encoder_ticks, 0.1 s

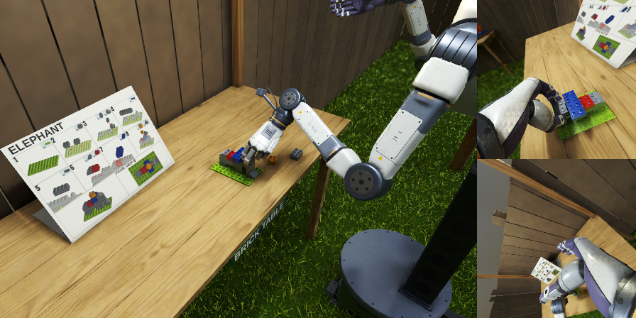R joints 32 33 -10 133 -120 66 -63, 498 -83 482, 16 98 7, 90 -12 -41, 96, tips 15 -12 123, 21 106 124, 4 106 125, -13 107 122, -28 104 102. L joints 7 27 -8 108 -14 -104 110, 491 418 87, 36 6 -93, 16 -99 0, 26, tips 15 -26 124, 23 -66 125, 6 -66 124, -10 -43 56, -22 -41 51. Torso joints 754. Base. Camera -49 1059 735, 53 -58 -62, -73 -68 0
2417,2422,1935,3564,680,2797,1337,96,15,-12,123,21,106,124,4,106,125,-13,107,122,-28,104,102,2124,2357,1955,3280,1886,869,3297,26,15,-26,124,23,-66,125,6,-66,124,-10,-43,56,-22,-41,51,754,0,0,2048

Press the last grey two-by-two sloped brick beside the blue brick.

2417,2422,1935,3564,680,2797,1336,96,15,-12,123,21,106,124,4,106,125,-13,107,122,-28,104,102,2128,2354,1950,3272,1880,876,3301,11,18,-57,112,21,-48,119,5,-52,119,-10,-43,56,-21,-41,51,754,0,0,2048
